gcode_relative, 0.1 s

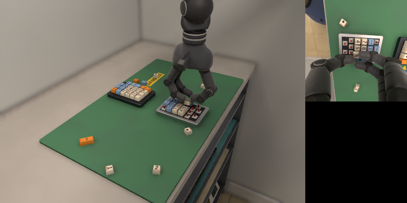R 689 -145 51, -1 1 -100, 88 48 0, 4, tips 0 -15 159, 15 15 162, -15 7 158. Base. Camera 194 257 458, 73 -41 -55, -49 -87 -1

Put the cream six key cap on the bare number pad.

G91 G1 X0.0 Y-0.4 Z0.0 A-0.2 B0.0 C-0.2 S0.0
